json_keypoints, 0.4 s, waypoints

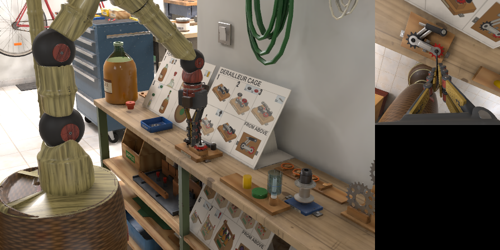R 458 198 93, 1 -1 -100, 74 -67 1, 3. Base. Camera 155 -1301 708, 17 92 -35, 98 -19 -1
{"arm": {"points": [457.0, 198.4, 213.4, 449.0, 205.4, 93.3, 466.3, 189.8, 93.5]}, "base": [0.0, 0.0, 0.000]}

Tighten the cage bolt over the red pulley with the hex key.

{"arm": {"points": [458.9, 197.7, 219.7, 451.4, 202.8, 99.7, 466.8, 190.1, 99.8]}}
